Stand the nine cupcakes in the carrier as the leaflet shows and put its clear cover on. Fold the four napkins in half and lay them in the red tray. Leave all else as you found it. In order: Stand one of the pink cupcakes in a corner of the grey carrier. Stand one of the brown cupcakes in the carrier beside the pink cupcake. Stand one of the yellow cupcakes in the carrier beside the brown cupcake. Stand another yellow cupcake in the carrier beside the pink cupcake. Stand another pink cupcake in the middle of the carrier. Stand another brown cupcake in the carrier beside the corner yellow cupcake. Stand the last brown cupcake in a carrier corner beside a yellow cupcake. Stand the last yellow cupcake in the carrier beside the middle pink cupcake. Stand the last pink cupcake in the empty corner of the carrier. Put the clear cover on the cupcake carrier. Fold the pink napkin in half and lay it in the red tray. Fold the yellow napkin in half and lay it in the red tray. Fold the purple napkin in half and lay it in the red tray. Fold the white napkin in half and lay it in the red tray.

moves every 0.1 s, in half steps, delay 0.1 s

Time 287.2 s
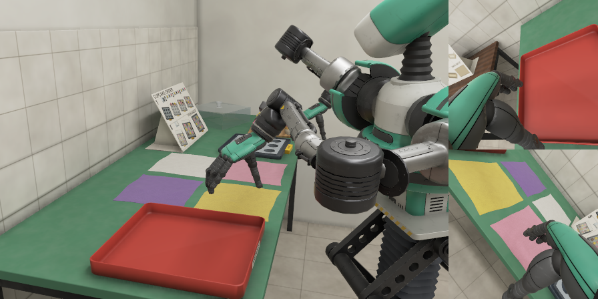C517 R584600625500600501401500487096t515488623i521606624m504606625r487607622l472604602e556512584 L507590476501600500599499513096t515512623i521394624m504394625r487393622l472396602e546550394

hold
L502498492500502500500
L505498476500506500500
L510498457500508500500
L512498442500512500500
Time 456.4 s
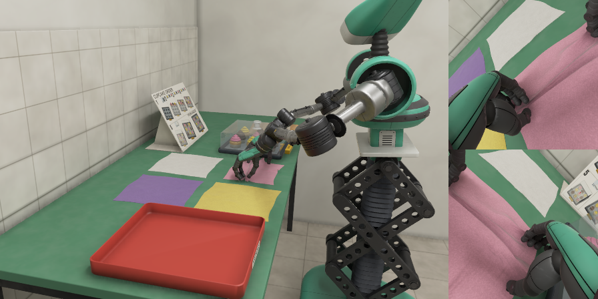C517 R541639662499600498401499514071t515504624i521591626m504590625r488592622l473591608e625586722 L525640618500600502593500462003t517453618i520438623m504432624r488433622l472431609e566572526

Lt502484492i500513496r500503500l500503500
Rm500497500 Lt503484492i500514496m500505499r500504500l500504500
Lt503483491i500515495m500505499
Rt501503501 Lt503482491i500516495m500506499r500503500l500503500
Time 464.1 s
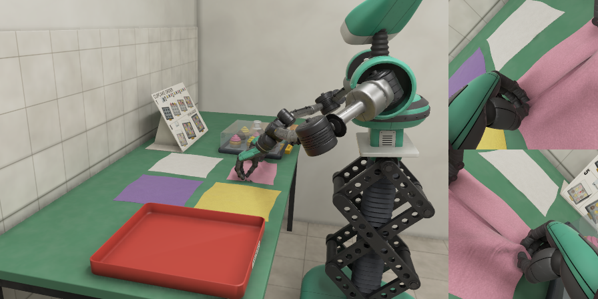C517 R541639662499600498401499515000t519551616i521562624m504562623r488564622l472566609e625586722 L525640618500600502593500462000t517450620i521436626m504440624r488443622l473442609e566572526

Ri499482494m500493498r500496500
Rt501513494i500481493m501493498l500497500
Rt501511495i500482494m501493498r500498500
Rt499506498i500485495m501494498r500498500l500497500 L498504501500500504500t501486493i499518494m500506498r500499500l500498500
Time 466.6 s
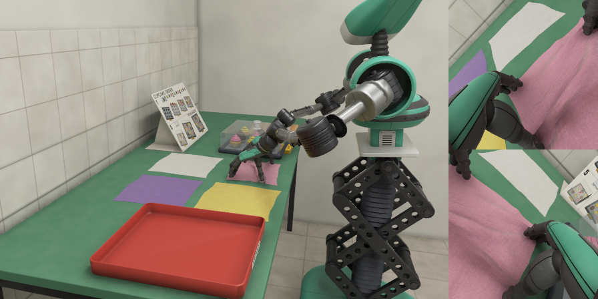C517 R540639662499600499401499514096t515489623i521606624m504607625r487607621l472604602e625586722 L525640618498600503592503462096t515512623i521394624m504394625r487394621l472396602e566572525

Rt500501500
Rt500502500m500495501
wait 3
Rt500498500m500495501
hold
Rt500498500
hold
hold
Rt500499499
hold
hold
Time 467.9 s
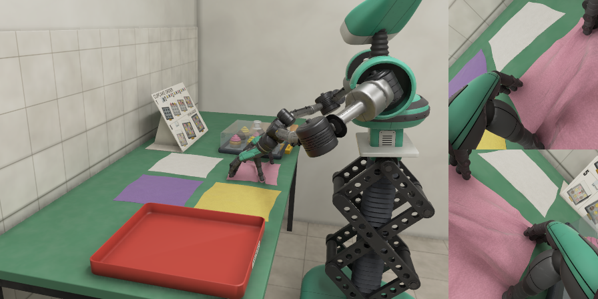C517 R540639662499600499401499514096t515488622i521606624m504606625r487607621l472604602e625586722 L525640618498600503592503462096t515512623i521394624m504394625r487394621l472396602e566572525

Rt500499500
Rt500500501
Rm499495502
hold
hold
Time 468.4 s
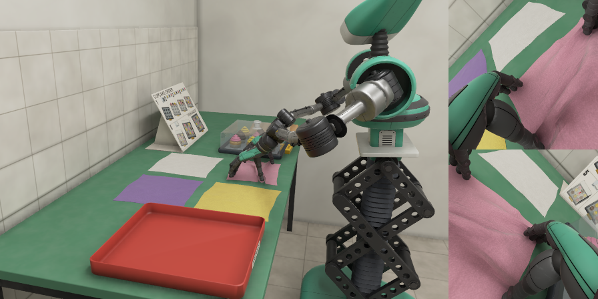C517 R540639662499600499401499514096t515487623i521606624m504606625r487607621l472604602e625586722 L525640618498600503592503462096t515512623i521394624m504394625r487394621l472396602e566572525

Rm500495501
hold
Rm500495500
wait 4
R503492501m500496500 L500490500t500497501
R502480499 L500480500
R496474500m500499500 L497472499499500498500t500499500
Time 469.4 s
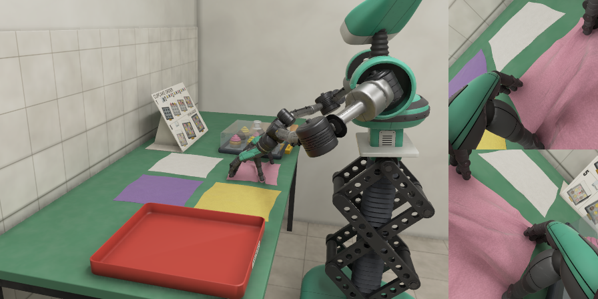C517 R541639662499600499401499514096t515488623i521606624m504604626r487607621l472604602e625586722 L525640618498600503592503462096t515511623i521394624m504394625r487394621l472396602e566572525

R494474501m500503500 L496474500500500496500t500502499
R492482502498500497500m500504500 L494482501498500492500t500503499e490484506
R492490502499500494500 L494490501496500489500
R489496502498500492500 L492494502496498486500
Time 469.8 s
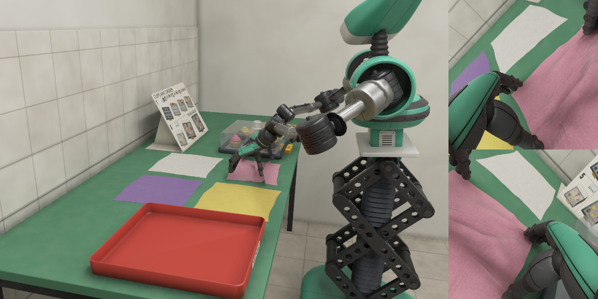C517 R540634663500600498401500515096t515488623i521606624m504605626r487607621l472604602e624585723 L524635618500600502593501462096t515511623i521394624m504394625r487394621l472396602e565570525

R488496503498498492500 L494496501496498486500
R481494504498498489500
R478494506497500488500
R474494506496500486500e469488490 L500498500
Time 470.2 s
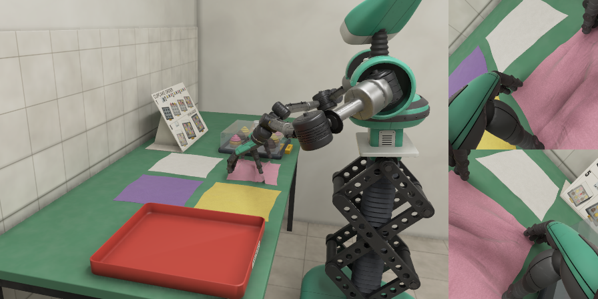C517 R537633663507600497401508514096t515488623i521606624m504606626r487607621l472604602e620584721 L524634619509600500593492463096t515512623i521394624m504394625r487394621l472396602e563568527

R475494505496500486500 L498498501499500498500
R481494504496500489500 L497498502499500494500
R488498503498500492500 L494498501498500489500
R492500502499498494500 L494498501497500488500
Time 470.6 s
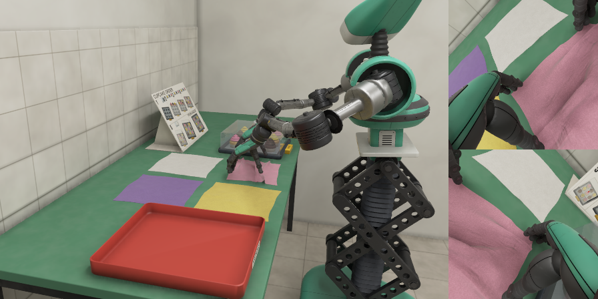C517 R533632664515599494402516513096t515488623i521606624m504606625r487607621l472604602e615582720 L523634619510599499592490463096t515512623i521394624m504394625r487394621l472396602e563568527

R494500501499498494500 L494498501496500489500
R494504501 L496502500497500490500
R496508500 L496506500498500492500
R498512501 L497510502499500494500
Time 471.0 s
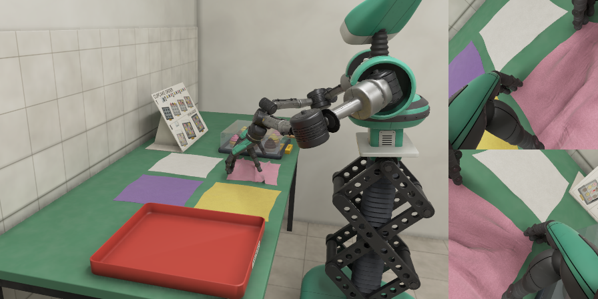C517 R531633664520598493403520512096t515488623i521606624m504606625r487607621l472604602e613582718 L522634619519598497591481464096t515512623i521394624m504394625r487394621l472396602e561568530

R500514500 L498514501
R500516500 L500516500
R500514500 L502516499
R500510500
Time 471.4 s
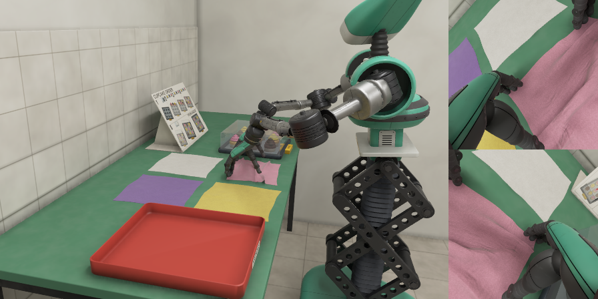C517 R531636664520598493403520512096t515488623i521606624m504606625r487607621l472604602e614583718 L522636619521598496591479464096t515512623i521394624m504394625r487394621l472396602e561569531

L502506499
Rm500501500
hold
Rm501502500
hold
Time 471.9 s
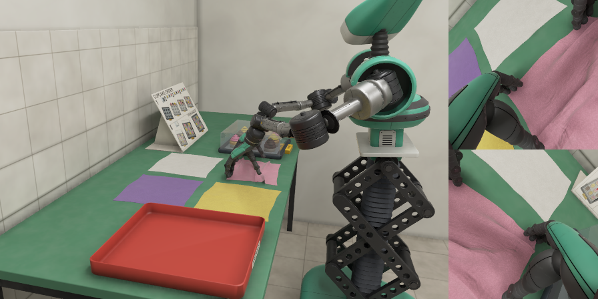C517 R531636664519598494403519512096t515488623i521606624m504605625r487607621l472604602e614583718 L522637619520598497591481464096t515512623i521394624m504394625r487394621l472396602e561569531

hold
hold
hold
Rm501503500
hold
hold
Lm501499501
hold
hold
Rm500503500
hold
Rm500504500 Lm501499500
hold
Rm501504500
hold
hold
hold
hold
Lm500499499
hold
hold
Rm501505499
hold
Lm501500501
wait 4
R492504502 L492504502
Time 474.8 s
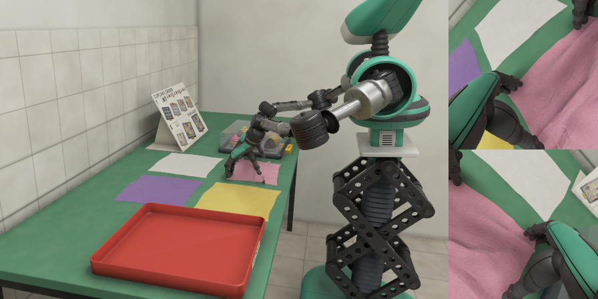C517 R531636664519598494403519513096t515488623i521606624m504606625r487607621l472604602e614583718 L522637619520598497591481464096t515512623i521394624m504394625r487394621l472396602e561569531

R487504505 L486504504m500500501
R483504507 L480504505
R482504508499500498500m500506499 L480504505m500496500
R482504508m499506499 L477504504m500492499
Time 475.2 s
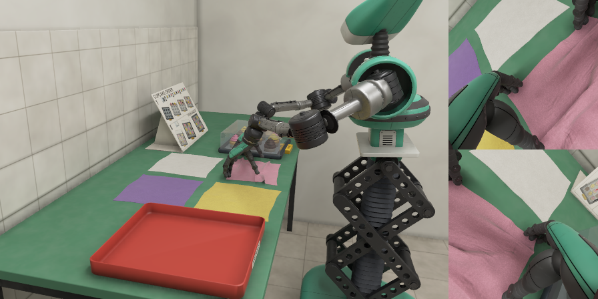C517 R529636665519598494403519512096t515488623i521606624m505605625r487607621l472604602e613583717 L520637620520598497591480464096t515512623i521394624m504400626r487394621l472396602e561569532

R482504508 L477504504m500491499
R482504508 L477504504m500489499
R482504508m499506499 L477504504m499489498e493494511
R482504508 L477504504m499488498
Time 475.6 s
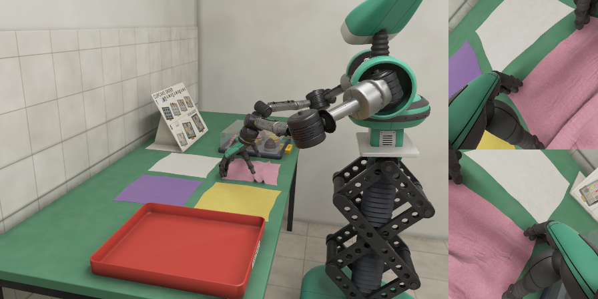C517 R526636666519598493403519512096t515488623i521606624m505606625r487607621l472604602e612583716 L516637621520598497591480464096t515512623i521394624m505398626r487394621l472396602e560569534

R480504509m498506499 L477506504m499489498
R480504509m498506500 L478504506m499491498
R482504508 L477504504
R482504508 L477504504
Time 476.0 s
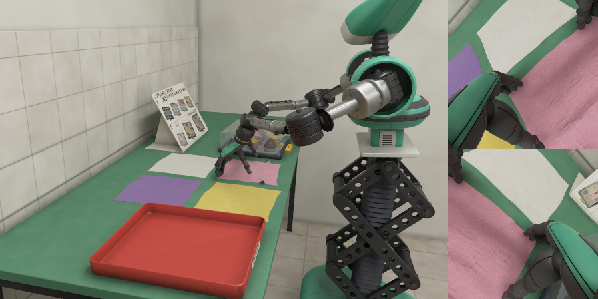C517 R522636668519598493403519512096t515488623i521606624m504606626r487607621l472604602e609582715 L511637622520598497591480464096t515512623i521394624m504391625r487394621l472396602e558568537

R482506508 L481504504m499495499
R488506507m499507499 L488504503
Lm500497500
Rm499508498 Lm500497500
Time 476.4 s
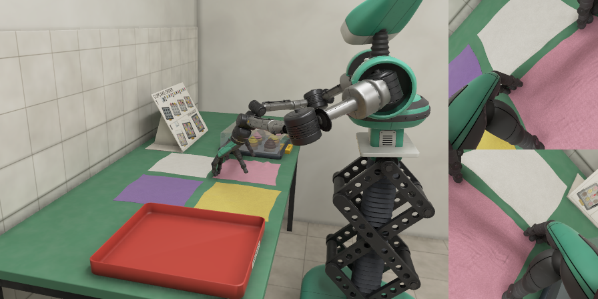C517 R520636669518598493403519512096t515488623i521606624m504605626r487607621l472604602e608582714 L509637622520598497591480464096t515512623i521394624m504391625r487394621l472396602e558568538

L496504500m500498500
Rm500508498
Lm500498500
Rm500506499
Lm500498500
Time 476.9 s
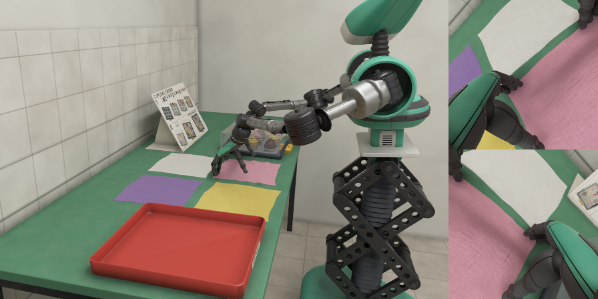C517 R520636669518598494403519512096t515488623i521606624m504607625r487607621l472604602e608582714 L509637622520598497591481464096t515512623i521394624m504392625r487394621l472396602e558568538

Rm500505499
Lm500498500
Lm500499500
hold
Rm500504499
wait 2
R500492500m500504500 L500494500m499499500
R500482500t500502501i500492502m500498501r500497500l500498501 L502484499t500493501i500506501m500503500r500503500l500502501
R506480499501500502500t500508502i500487502m500489501r500491500l500494503 L505480497501500502500t500487501i500512501m500510500r500509500l500506503
R513486495501500506500t500512501i500485501m500485500r500488500l500492504 L513484495501500506500t500485501i500515501m500513500r500512500l500508505
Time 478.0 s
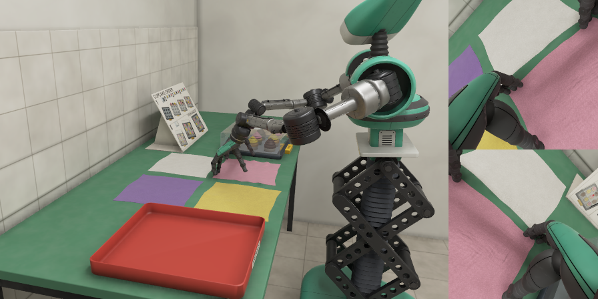C517 R520634669519598493403520513096t515489623i521602625m504608625r487605622l472603603e608582714 L509635622520598497591480464096t515509624i521398625m504394625r488395621l472397603e558568538

R521492492502500511500t500513501m500488500r500488500 L519492493502498511500t500494500i500506500m500512500r500512500
R523496491503500512500i500497500m500490500r500495500l500496502 L524496493503498512500t500495500i500505500m500505500r500505500l500507503
R524502493504500511500t500505499i500499500m500495500r500495500l500495502 L523500491504500511500m500505500r500504500l500505502
R523502491504498511500t499498499m500499500e521500516 L521502492504500511500t500495500i500502500m500501500
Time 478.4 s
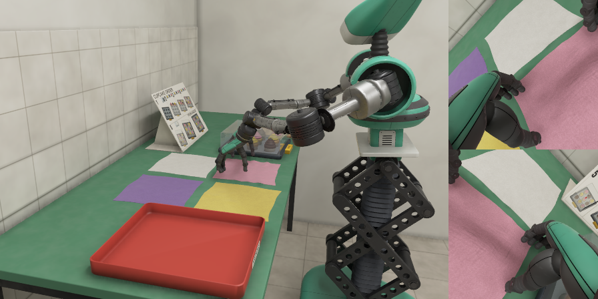C517 R524633667512599495402512513073t516503626i521590626m504592625r487593621l472596607e612582717 L512633621513599498593487464075t515498624i521409625m504406625r488407621l472406607e559568534

R524502490502498511500t500503501i500494500m500497500 L521502492503500512500t500491500i500503500m500502500
R524500490502500511500t500500499i500500499m500499500 L524502493503500512500t499500500i501500500m500502500r500501500l501502501
R525502492503500512500t500505500i500498500m500498500 L523502491502500511500i501500500
R524502493504500511500t500515499i500494500m500496500 L521502492503498510500t500505500i500499500l500501500
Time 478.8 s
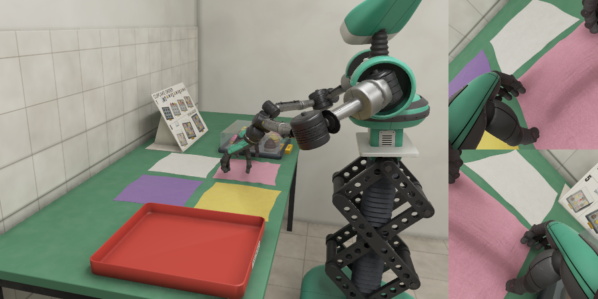C517 R529633666503600497401503513069t515505625i521588625m504590625r487590621l472592608e618583720 L517634619504600501593497464068t515494624i521411625m504409625r488409621l473409608e563569528

R521502492504500511500t500499499i500502500m499500500 L519502493503498512500l500499500e509500483
R518504494503500510500t500496499m500501500 L518504494503500512500
R515508494501498506500m500502500 L514506496502500508500l500499500
R511512496500498504500 L511512496
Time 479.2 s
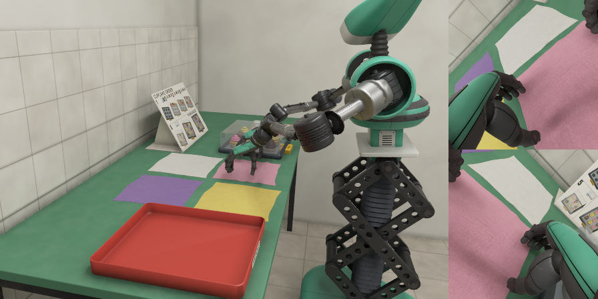C517 R532634665496600500401496512068t515506624i521589625m504589625r487590621l472592608e621584721 L520634618497600503593504464071t515496624i521411625m504410625r488409621l472408608e564569526

R505514497 L506514499
R502514499 L503514501
R500514500 L501514502
R501514502 L500514500
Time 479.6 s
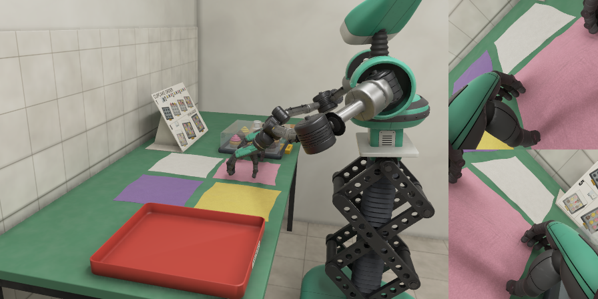C517 R533637664495600500401495512071t515504624i521590625m504590625r487590621l472592608e622585721 L521638618497600503593504465071t515496624i521411625m504410625r488409621l472408608e565571526

R500514500 L500514500
R500512500 L500512500
R500508500 L500508500
hold
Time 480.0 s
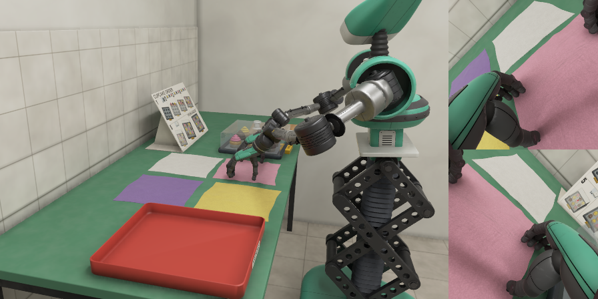C517 R533639664495600499401495512071t515504624i521590625m504590625r487590621l472592608e622586721 L521640618496600503593504465071t515496624i521411625m504410625r488409621l472408608e565571526

hold
R500506500499500498500
Rt500500501 L499504498499500498500
R500506500499500498500
R500506500501500497500t501500501 L499504498499500498500
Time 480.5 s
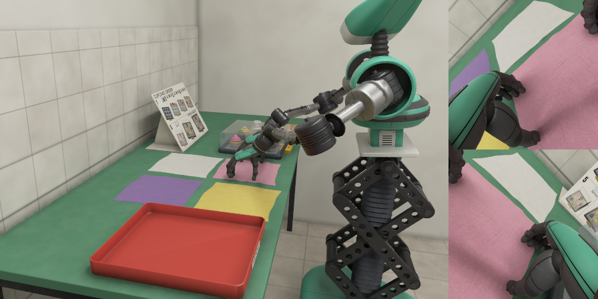C517 R533639664496600499401496512071t515504624i521590625m504590625r487590621l472592608e622586721 L521640618497600503593503465071t515496624i521411625m504410625r488409621l472408608e565571526

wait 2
L500504500500500500500
Rt501500500
hold
Rt501502499i500494500m500495500r500495500l501491501 Lt500494500i500505500m500505500r500505500l500505501
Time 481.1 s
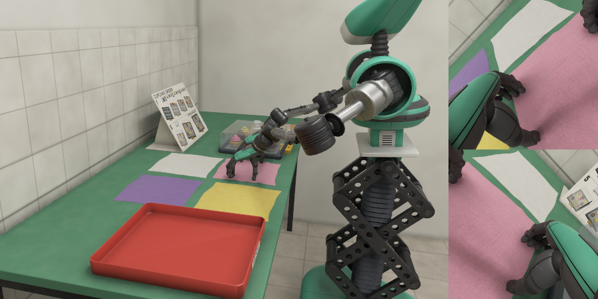C517 R533639664498600499401498512071t515504625i521590625m504590625r487590621l472592608e621586721 L521640618499600502593502464071t515496624i521411625m504410625r488409621l472408608e565571527

hold
Rt500504500i500494500m500495500r500495500l500492501 Li500505500m500505500r500505500l500505500
Rt500506500i500494500m500495500r500495500l500494500 Lt500494500i500505500m500505500r500505500l500505500
Rt500507500i500495500m500495500r500495500l500494500 Li500505500m500505500r500505500
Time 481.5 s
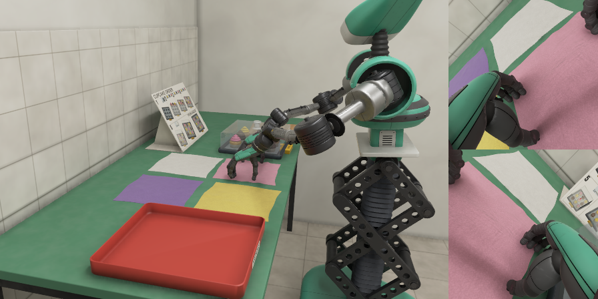C517 R533639664498600499401498512064t514505624i521584625m504585625r487585621l472583609e622586721 L521640618499600502593502464064t515495624i521416625m504415625r488415621l473414609e565571527

Rt501506500i500495500m500495500r500495500l500495500 Lt500494500i500505500m500505500r500505500l500505500
Rt501507500i500495500m500495500r500495500l500495500 Lt500494500i500505500m500505500r500505500l500505500
Rt501502500i500495500m500495500r500495500l500495500 Lt500498500i500505500m500505500r500505500
Ri500495500m500495500r500495500l500495500 Li500505500m500505500r500505500l500505500
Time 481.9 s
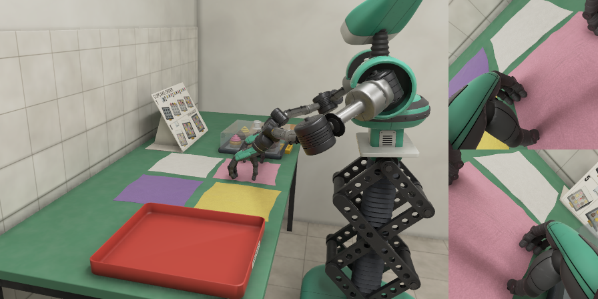C517 R533639664498600499401498512057t514506624i521577625m504578625r487579621l472576609e622586721 L521640618499600502593502464057t514494624i521422625m504421625r488421621l473421609e565571527

Ri500495500m500495500r500495500l500495500 Li500505500m500505500r500505500l500505500
Ri500496500m500495500r500495500l500495500 Li500505500m500505500r500505500l500505500
Ri500496500m500495500r500495500l500495500 Li500505500m500505500r500505500l500505500
Ri500496500m500495500r500495500l500495500 Li500505500m500505500r500505500l500505500
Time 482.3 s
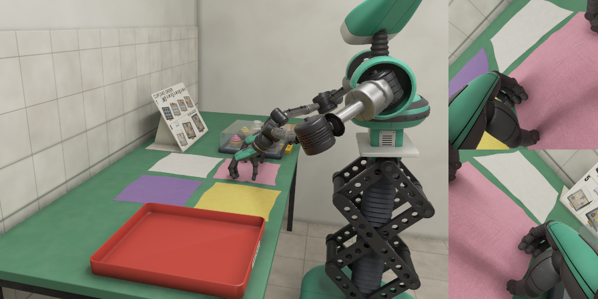C517 R533639664498600499401498512052t514505624i521571625m504572625r487573621l472570609e622586721 L521640618499600502593502464052t515495624i521428625m504427625r488427621l473426609e565571527

Ri500496500m500495500r500495500l500495500 Li500505500m500505500r500505500l500505500
Ri500496500m500495500r500495500l500495500 Li500505500m500505500r500505500l500505500
Ri500496500m500495500r500495500l500495500 Li500505500m500505500r500505500l500505500
Ri500496501m500495500r500495500l500495500 Li500505500m500506500r500505500l500505500
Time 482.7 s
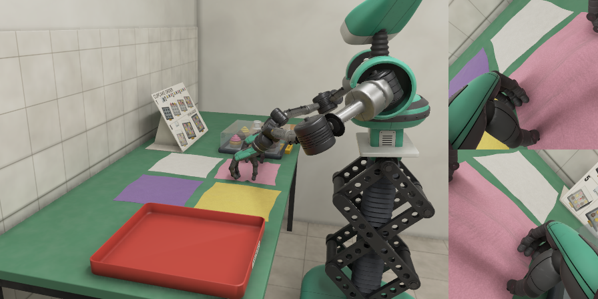C517 R533639664498600499401498512046t514505624i521566625m504566626r487566622l472563609e622586721 L521640618498600502593502464046t515495624i521435625m504432626r488434621l472433609e565571527

Ri500496500m500494499r500495500l500495500 Li500505500m500506500r500505500l500505500
Ri500495500m500494500r500495500l500495500 Li500505500m500506500r500505500l500505500
Ri500493500m500494500r500495500l500495500 Li500505500m500507499r500505500l500505500
Rm500495500r500495500l501495500 Li500506500m500507499r500505500l500505500
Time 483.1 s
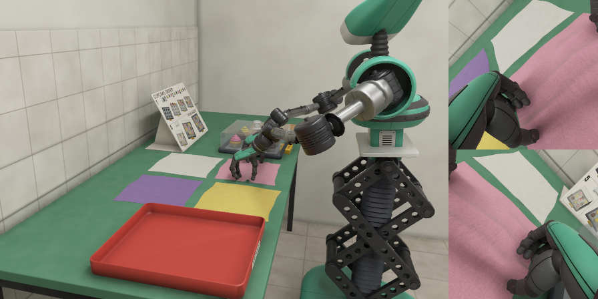C517 R533639664498600499401498512041t515505624i521561625m504561625r487560622l472558609e622586721 L521640618498600502593503464040t515493624i521440626m504436626r488439622l472438609e565571527

Ri500494500m500494500r500495500l501495500 Li500506500m500501499r500505500l500505500
Ri500493499m500494499r500495500l500495500 Li500506500r500505500l500505500
Ri500493499m500496499r500495500l500495500 Li500506500r500505500l500505500
Ri500494499m500500499r500495500 Li500507499r500505500l500505500
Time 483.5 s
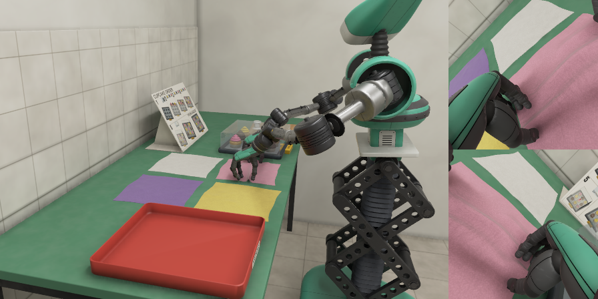C517 R533639664497600499401497512033t515507624i521554625m504557626r487554622l472551609e622586721 L521640618498600502593502464035t515492624i521446626m504438625r488445622l472445609e565571527

Ri500495500r500495500 Lt500495500r500503500l500504500
Ri500496499r500495500 Lt501477498i499509496m500504498r500502500l501501500
Rt501515500i500498500m500498500r500498500l500502500 Lt503462493i498514493m500509497r500502500
Rt502530496i499492496m500494498 Lt505452486i498518490m501512495r500502500l501500500
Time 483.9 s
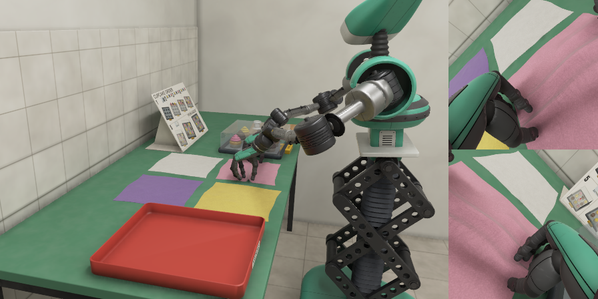C517 R533639664498600499401498512029t515508624i521548625m504557625r487549622l472549609e622586721 L521640618499600502593502464022t514485624i520456623m504440624r488449622l472448609e565571527

Rt503544489i498485492m501489495r500499500l500501500 Lt504463486i498513492m501512496r500504500l500503500
Rt504546485i498481490m501488495l500499500 Lt504466487i497512493m501509498
Rt503531488i498485492m501490497 Lt504468487i497516491m500507500
Rt504529488m500492498 Lt504469486m500507499
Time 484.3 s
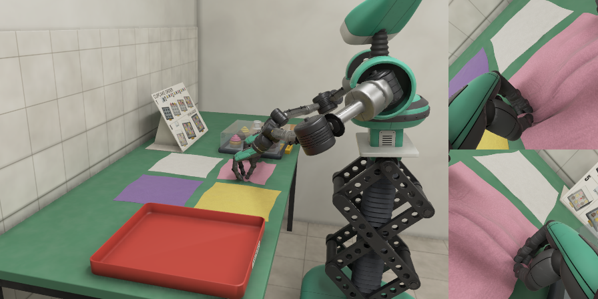C517 R533639664498600499401498512000t515533621i521544623m505548622r487547622l472550609e622586721 L521640618498600502593502464000t516468622i521456623m505451621r488453622l473451609e565572527

Rt504529487i498483490m500491497 Lt504467485m500508498
Rt504530486m500489496 Lm500508497
Rt504531486 Lt504467485m500508497
Lt504467484m501509496
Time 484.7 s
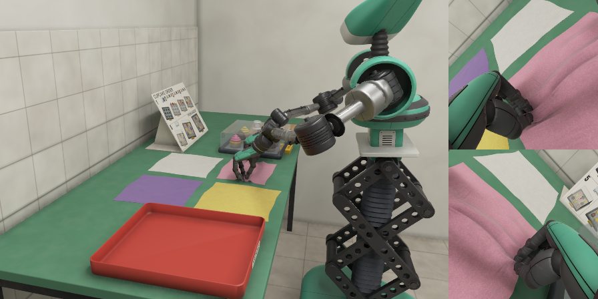C517 R533639664497600499401498512000t515534622i521545624m504546624r487547622l472549609e622586721 L521640618498600502593502464000t516467623i521455624m503453623r488453622l473451609e565571527

Lt504466484
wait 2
R500494500 L500492500m502508496
R500486500 L500484500
R500478500 L498478501
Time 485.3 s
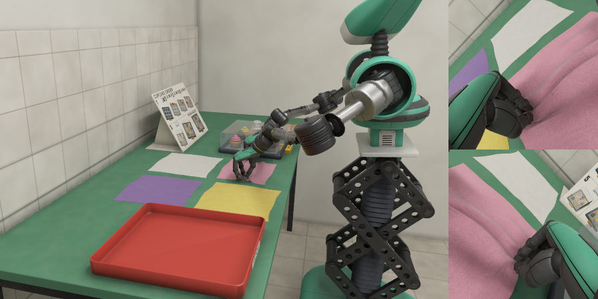C517 R533639664497600499401498512000t516535622i521546624m504546624r487547622l472549609e622586721 L521640618498600502593502464000t516466623i521454624m504454624r488453622l473451609e565571526

R500476500 L500476500
R499476498 L500474500
R499474498 L500474500
R500466500e492484507 L500470500
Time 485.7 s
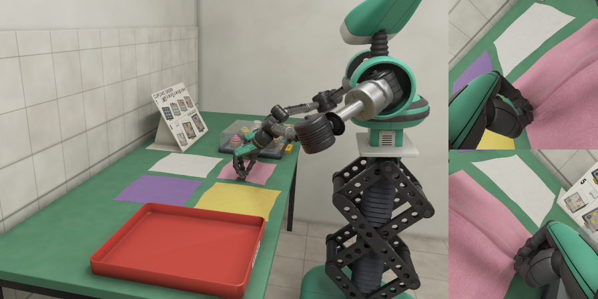C517 R533635664497600499401498512000t516535622i521546624m504546624r487547622l472549609e621585721 L521635618498600502593502464000t517466623i521453624m507454624r488453622l473451609e565570526

R500458500 L501460502
R502454499 L501452502
R502452499 L502450499e493476495
R500450500 L502450499
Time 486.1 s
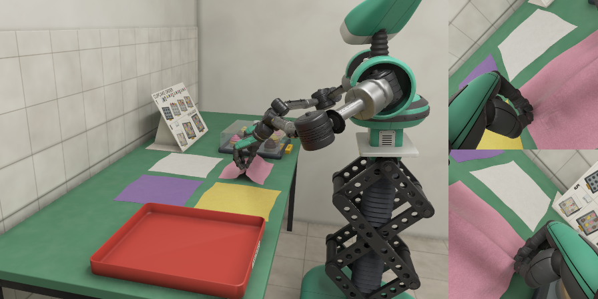C517 R533627664497600499401497512000t516535622i521546624m504546625r487547622l472549609e620582723 L521628618498600502593502465000t517466623i521453624m507454624r488453622l473451609e564567525

R500448500 L500450500
R500448500 L500450500
R500448500 L500450500
R499450498 L502450499
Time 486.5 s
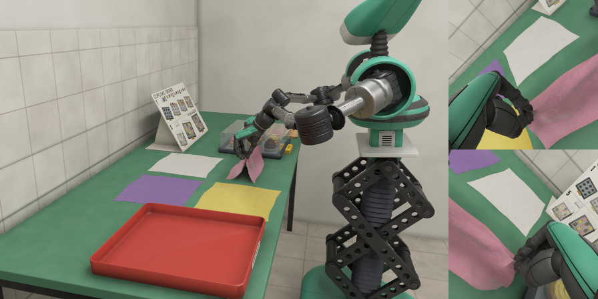C517 R533616664497600499401497512000t516535622i521546624m504546625r487547622l472549609e618579724 L521616618498600502594502465000t517466623i521453624m507454624r488453622l473451609e563562524

R501450497e488480503 L500450500
R502450499e488478503 L500448500
R500450500e488480503 L500450500
R500456500499502498500 L500456500
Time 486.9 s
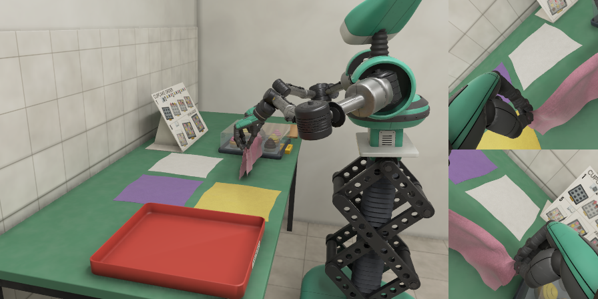C517 R533606664497600499401497512000t516535622i521546624m504546625r487547622l472549609e615575724 L521606618498600503594502465000t517466623i521453624m507454624r488453622l473451609e562558523

R500464500 L500466500
R500478500 L500478500
hold
hold
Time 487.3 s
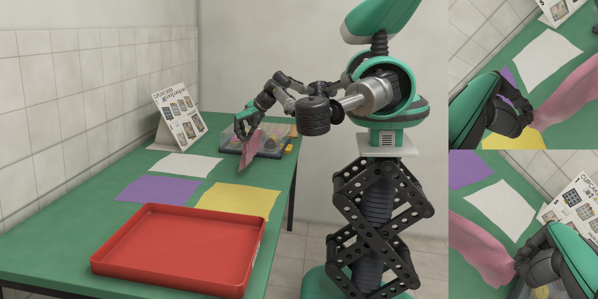C517 R533600664498600499401498512000t516535622i521546624m504546625r487547622l472549609e614573724 L521600618498600503593502465000t517466623i521453624m507454624r488453622l473451609e562557523

hold
hold
hold
hold
